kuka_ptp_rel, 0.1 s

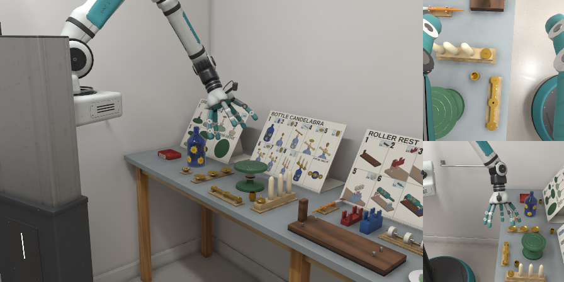R joints 28 31 115 -57 37 -89, 455 -355 293, -10 -52 -85, -33 82 -47, 158, tips 0 -90 147, 86 -28 147, 53 73 147, -53 73 147, -85 -28 147. Torso joints 833. Camera -773 -975 601, 84 48 -25, 50 -87 1

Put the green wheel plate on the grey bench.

PTP_REL {A1 0.08, A2 -0.12, A3 -1.23, A4 3.40, A5 -1.71, A6 -0.32}
